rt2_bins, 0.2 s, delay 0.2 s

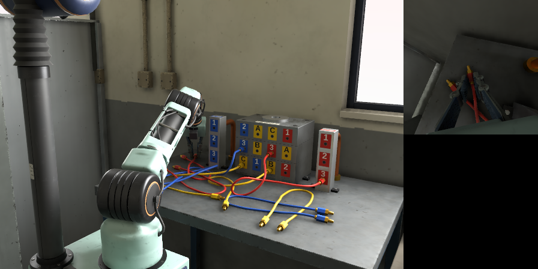R 771 355 27, 43 26 -87, 52 -85 0, 17. Base. Camera -515 -555 474, 81 55 -23, 56 -83 0

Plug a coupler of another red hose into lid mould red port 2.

0 111 124 152 129 127 115 255 128 128 128
